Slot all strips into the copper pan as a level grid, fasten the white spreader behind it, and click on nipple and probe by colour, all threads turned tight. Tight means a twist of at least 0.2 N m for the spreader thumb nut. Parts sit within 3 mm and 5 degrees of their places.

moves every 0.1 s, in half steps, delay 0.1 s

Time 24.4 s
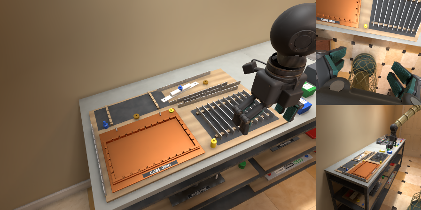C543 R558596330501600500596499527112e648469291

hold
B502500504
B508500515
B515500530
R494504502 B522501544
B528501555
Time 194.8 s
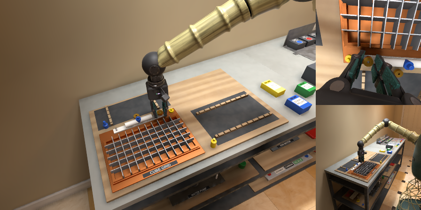C543 R489645396501600500401501484029e595530394

hold
hold
R502498499500508500500
R502498499500544500500e495490494
R502498499500584500500
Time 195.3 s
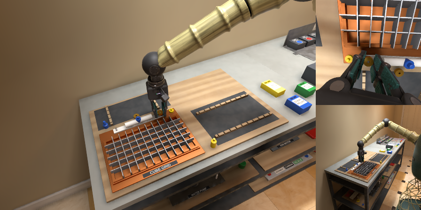C543 R489645396501600500400500490023e595530393

R500498497500604500500e481468479
R500498497502610499500
R499498498502610499500e472462471
R499498498502612499500
R499498498500612500500
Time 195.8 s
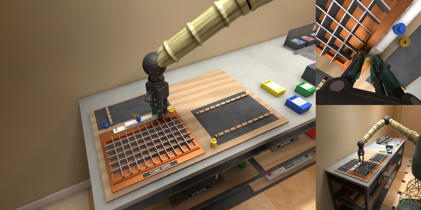C543 R489645396500600500437500577023e590522388

R499498498500610500500e466460463
R499498498499610498500
R499498498499610498500
R499498498502610499500e458462454
R498498497502608499500
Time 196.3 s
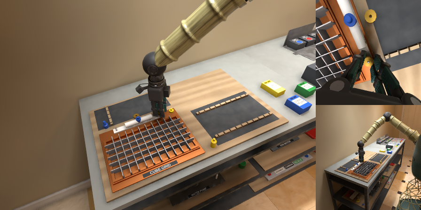C543 R489645397500600499536500593023e580511377

R499500498500608500500
R498500497500610500500
R498500497502610499500e447472443
R498500497500608497500
R498500497499610498500
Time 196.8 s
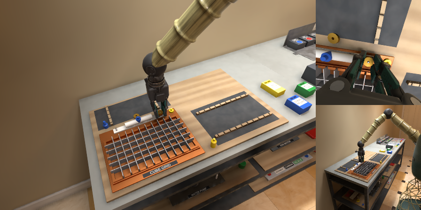C543 R490645397500600500600500506023e565501361

R498500497500610500500
R498500497502610499500
R498500497502608499500e447492440
R498500497500608500500
R498500497500610500500
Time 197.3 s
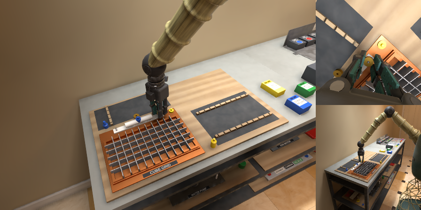C543 R490645397500600500555500417023e550498345

R496500495500610500500
R496500495500610500500
R496502495500608500500e448512441
R496502495499604498500
R496502495499568498500
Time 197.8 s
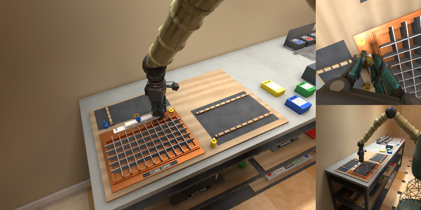C543 R490645397500600500465500406023e539499331

R496502495500524500500
hold
hold
R496502495500498500510
R496502495500498500506
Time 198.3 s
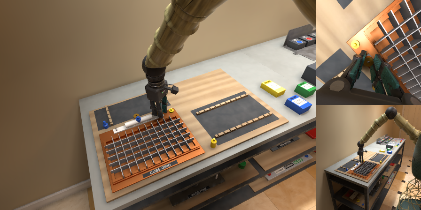C543 R490645397501600500446501416023e534501326

hold
hold
R499500498498478501500
R500500497500438500500
R500500500500406500500e546486555
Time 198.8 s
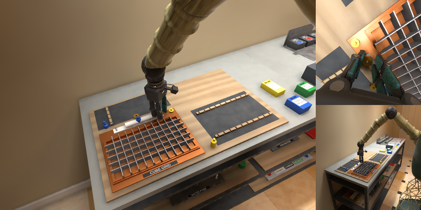C543 R489645396501600501465501406030e536500329

R500500500500394500500
R500500500498394501500
R500498500500394500500e554496565
R500498500500396500500
R502500499500396500500
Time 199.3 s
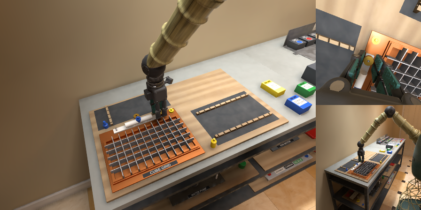C543 R489645396501600501552500414029e548498342

R502500499500396500500
R500500500500396500500e553512563
R500498500499396498500
R501500502499398498500
R500500500500398500500
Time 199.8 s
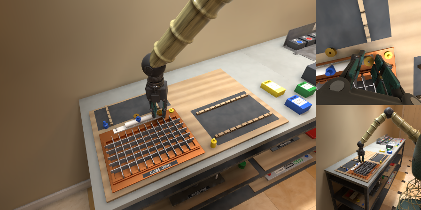C543 R489645396501600500600499497029e561500357

R499498498500396500500e552524559
R502498499500398500500
R501500502498398501500
R500500500498396501500
R500500500500396500500e544538549
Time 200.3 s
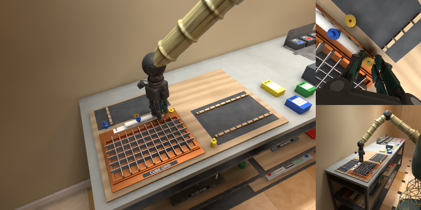C543 R489645396501600500558500582029e574506372

R502500499500396500500
R502500499500396500500
R500500500500396500500e535538538
R500500500500398500500
R500500500500396500500e532540534
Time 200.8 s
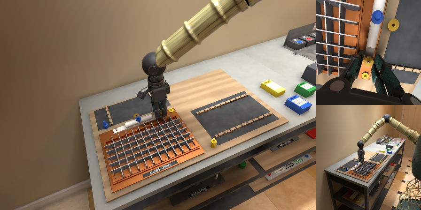C543 R489645396501600500463500593029e585516383

R500500500500396500500
R502500499500396500500
R500500497500396500500e524538527
R499500498500396500500
R501502502498396501500
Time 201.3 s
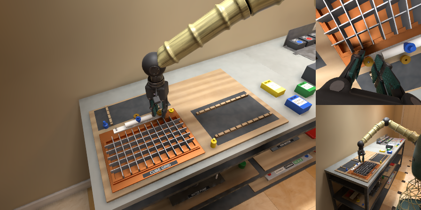C543 R489645396501600500401501511029e594529393

R500500500500416500500e515528516
R499500498500458500500
hold
R499498498
R500498500500500500470
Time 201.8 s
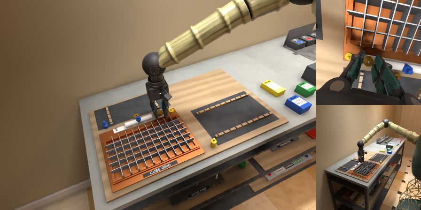C543 R489645396501600500404501472029e596532395

hold
hold
R502500499
R502500499500520500500
R502500499500562500500
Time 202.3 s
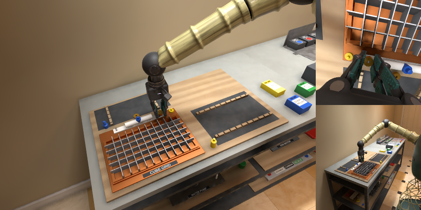C543 R489645396500600500403500478023e596532394

R502500499500594500500e484470482
R500500500502606499500
R500500500502610499500e477466477
R500500500500610497500
R500500500499610498500
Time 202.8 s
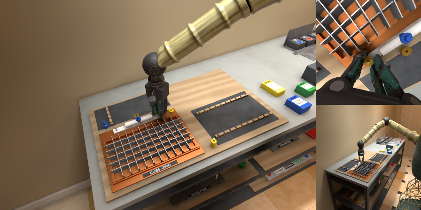C543 R489645396500600500426500568023e590523389

R499500498500610500500e470460468
R499500498502608499500
R499500498502608499500
R499500498500610497500e462462459
R499500498499610498500
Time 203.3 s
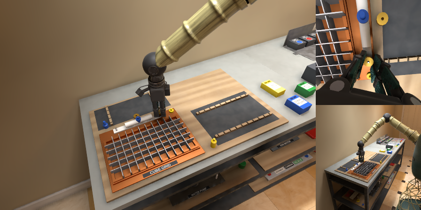C543 R489645396501600500521500598023e581512379

R499500498500608500500
R499500498500608500500e453464448
R498500497502610499500
R498500497502610499500e451470445
R498500497500608500500
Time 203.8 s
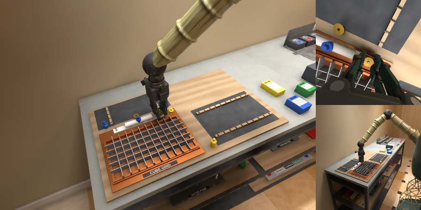C543 R489645397500600500591500541023e571504368

R498500497500608500500
R498500497499608498500
R498500497499610498500e447486440
R498500497502608499500
R498500497502608499500e446494438
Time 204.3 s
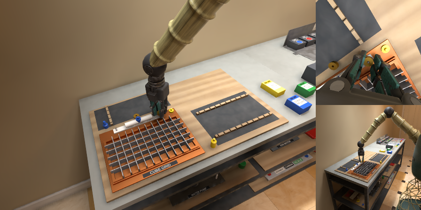C543 R490645397500600500575500434023e555498349

R496502495499608498500
R496502495500608500500
R496502495500592500500
R496502495500552500500
hold
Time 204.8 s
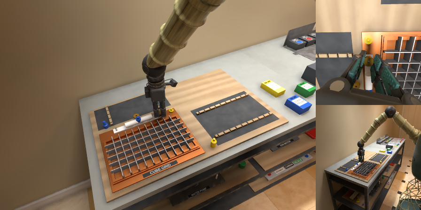C543 R490645397501600500502500400023e543498336

hold
R496502495498538501500
R496502495498570501500e472508468
R496502495500554500500
hold
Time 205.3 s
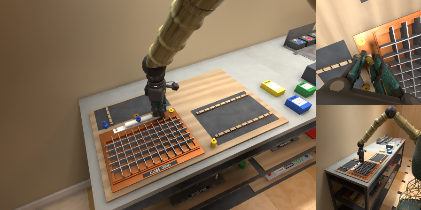C543 R490645397501600500472500404023e540499332

hold
hold
R496502495498502501510
R496502495498502501507
hold
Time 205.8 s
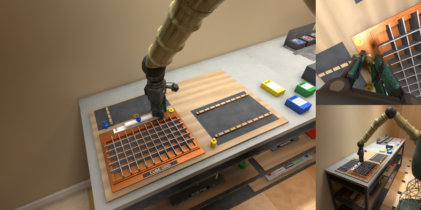C543 R489645397501600500467500405032e538500331

hold
R499488498500498500500
R497468500500494500500
R489448499500474500500
R476438501500444500500
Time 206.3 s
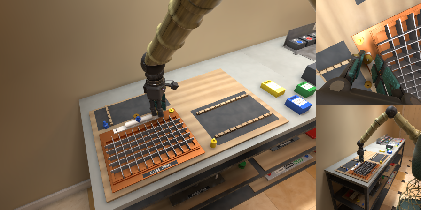C543 R488639396501600500475500403030e540496329

R468450505500422500505e539480533
R462470507500410500500e539494549
R461486505500406500500
R460496504500406500500
R458498502500406500500
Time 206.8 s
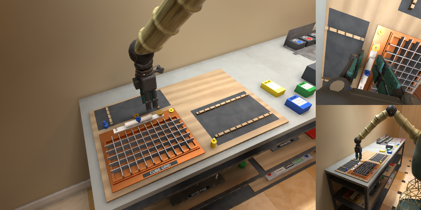C543 R478632398501600500555500417035e549496340

R460500504500406500500
R461500503498406501500e522528559
R461502503498406501500e522534559
R463504504500408500500e513536551
R463510501500414500500e506540546
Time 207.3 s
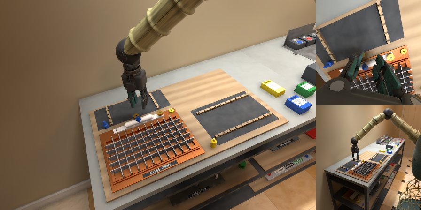C543 R467632399501600500600499491035e553504355

R467516501501430502500
R480524501500452500500
R490520500500474500500
R497510500500490503500
hold
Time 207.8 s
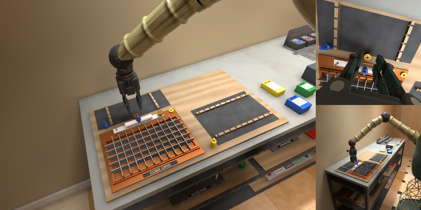C543 R462637399501600500595499531035e553511360

R502498499500500500500
hold
hold
R500520500
R500542500
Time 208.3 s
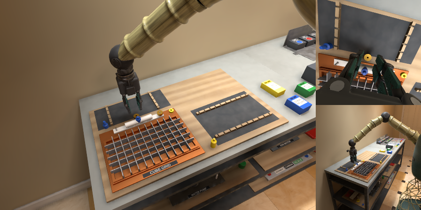C543 R462638399501600500595499531035e553512361

R500552500
R497546500
R499532498
R500516497500502500465
R499506498
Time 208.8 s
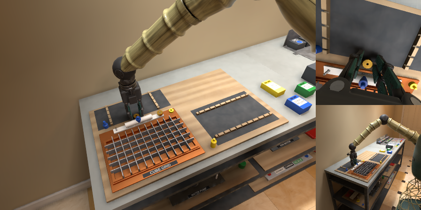C543 R462649399501600500595499531035e549517362

hold
R500500500
hold
R498500507
R496500514
hold
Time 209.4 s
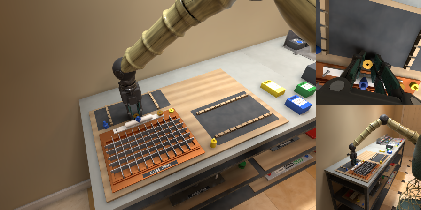C543 R462649400501600500595499530025e549518362

R500500503500500500510
hold
hold
hold
R500500497
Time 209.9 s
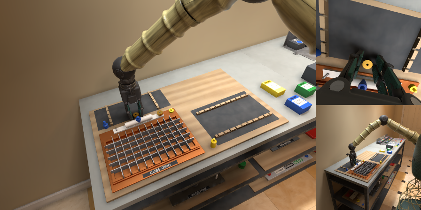C543 R461649401501600500595499530036e549519363

R503500490
R504498486e504494499
R503498490e506496501
R500500497500500500464
R500500500
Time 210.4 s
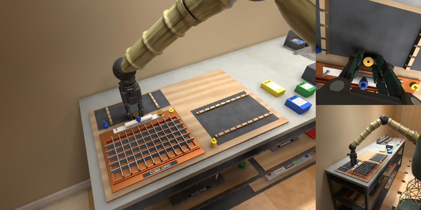C543 R462649399501600500595499530035e549518363

hold
hold
R500496500500498500500
R499474498500496500500
R498450497500488500500
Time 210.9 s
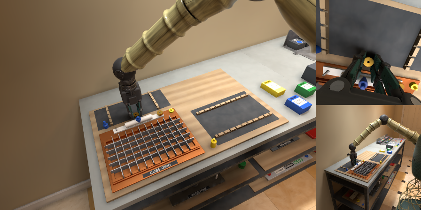C543 R462647399501600500595499532023e550517363

R494430489500460500500
R488426484500430500500
R484446480500410500500e533498525
R481472479500400500500e526516533
R481492479500396500500e517526535
